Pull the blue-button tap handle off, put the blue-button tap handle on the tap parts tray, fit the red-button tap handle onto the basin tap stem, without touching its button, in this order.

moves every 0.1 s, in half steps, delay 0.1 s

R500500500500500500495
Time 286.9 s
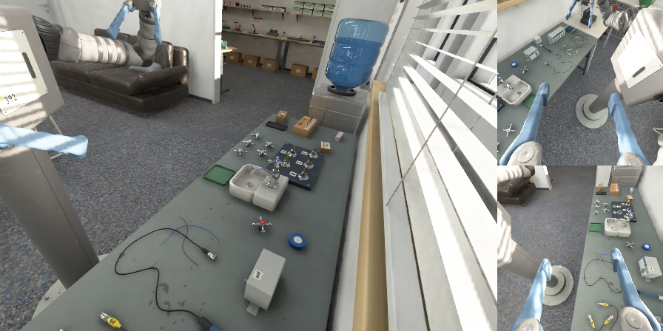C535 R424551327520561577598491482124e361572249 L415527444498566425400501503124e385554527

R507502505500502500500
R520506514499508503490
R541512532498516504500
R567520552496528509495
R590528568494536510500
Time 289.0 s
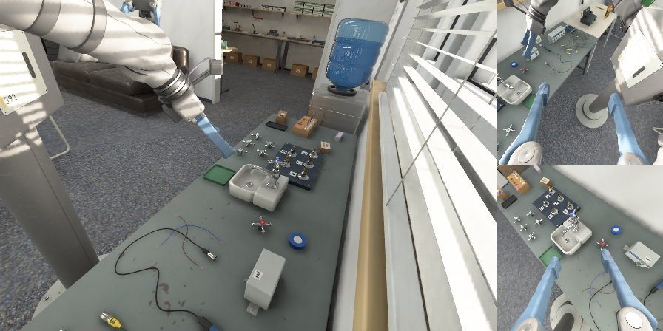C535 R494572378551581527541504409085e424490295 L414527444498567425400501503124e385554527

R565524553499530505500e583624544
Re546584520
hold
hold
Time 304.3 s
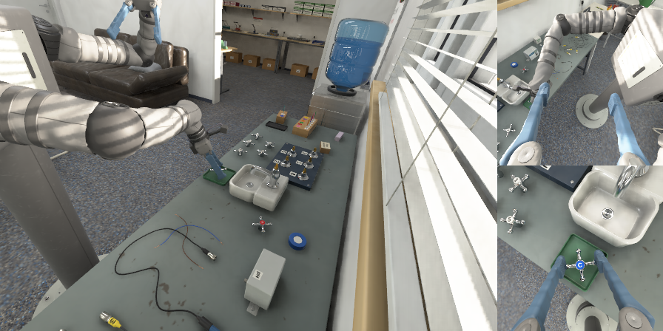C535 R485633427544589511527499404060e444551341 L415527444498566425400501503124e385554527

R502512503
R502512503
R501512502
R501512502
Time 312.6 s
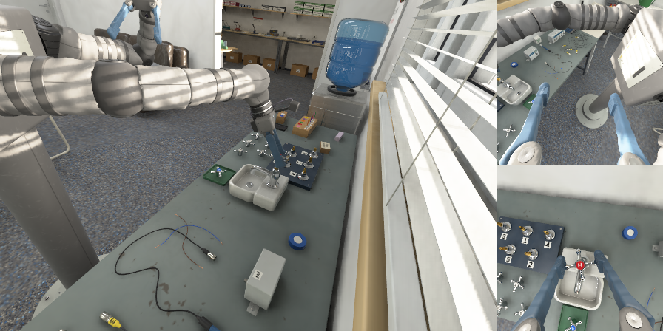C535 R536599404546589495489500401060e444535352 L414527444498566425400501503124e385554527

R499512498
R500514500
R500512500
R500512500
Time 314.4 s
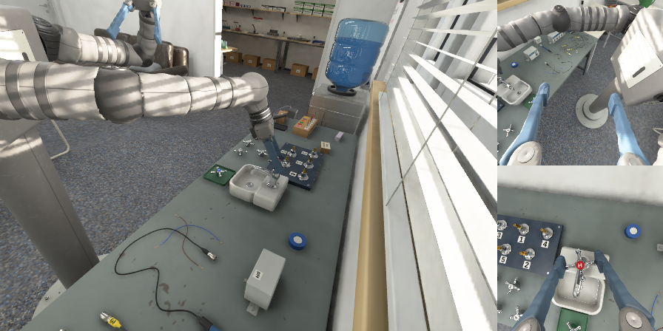C535 R536604405546588495489500401060e443538353 L414527444498566425400501503124e385554527

hold
hold
R499500498
R500504500500500500525
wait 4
R500502500
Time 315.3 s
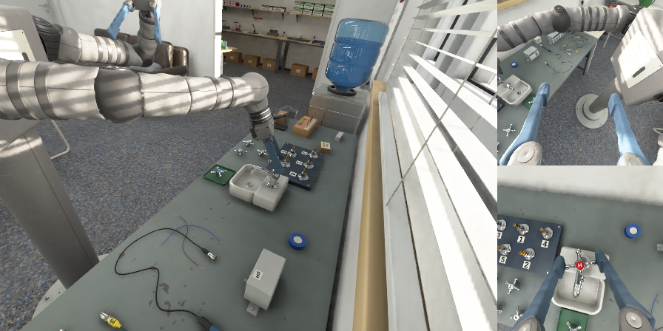C535 R536605404546589495489500401084e443539353 L415527444498566425400501503124e385554527

R500500500
R500490500
R497476499
R491448501
R484424500
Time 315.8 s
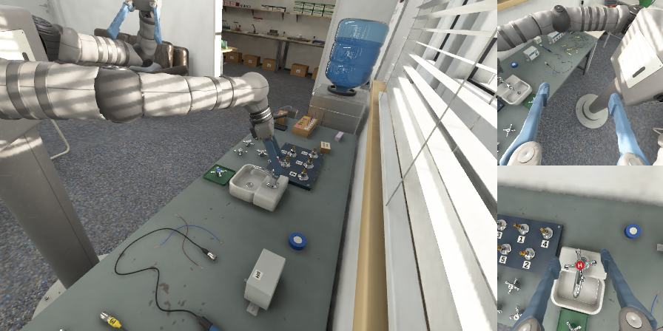C535 R536602404546589495489500401085e444537352 L415527444498566425400501503124e385554527

R470404504
R456394504
R450394506
R450402506
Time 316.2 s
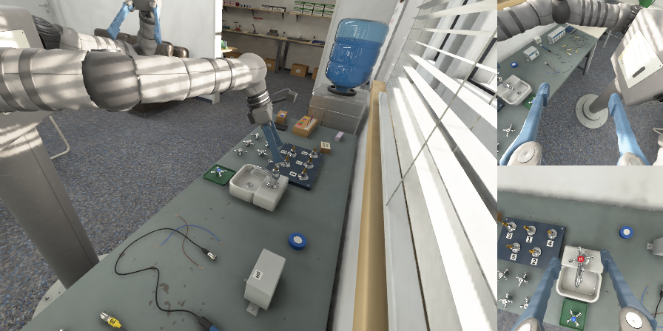C535 R530586405547588495489500401085e444526346 L414527444498566425400501503124e385554527

R460422502
R470444501
R482468501
hold
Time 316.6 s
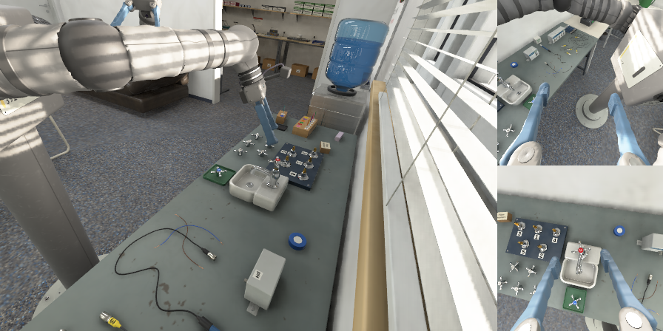C535 R525576405547588495489500401085e444519342 L414527444498566425400501503124e385554527

hold
hold
hold
R500500500
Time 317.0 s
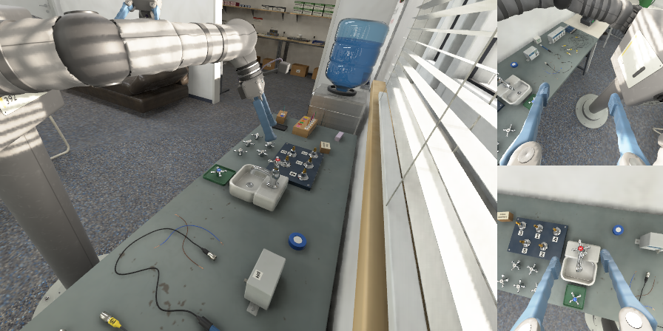C535 R525575406546589495489500401085e444519342 L414527444498566425400501503124e385554527

hold
hold
hold
hold
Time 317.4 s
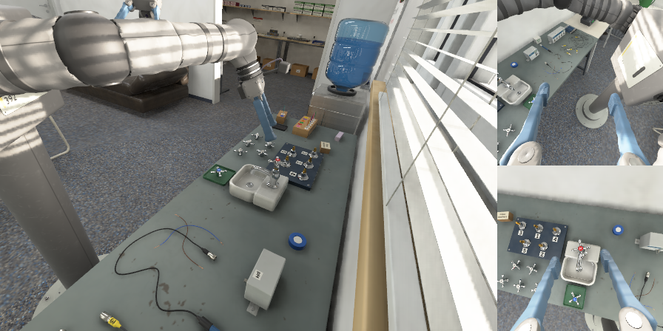C535 R525575406546589495489500401085e444519342 L414527444498566425400501503124e385554527

hold
hold
hold
hold
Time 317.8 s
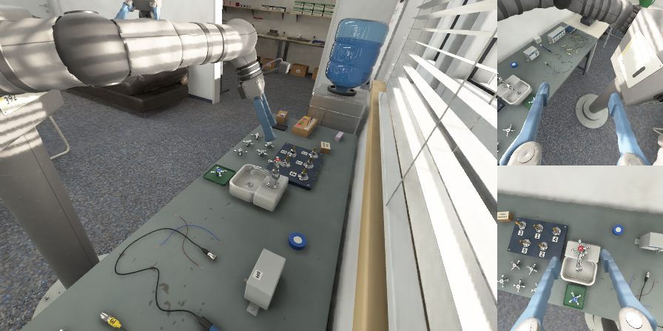C535 R525575406546589495489500401085e444519342 L414527444498566425400501503124e385554527

done
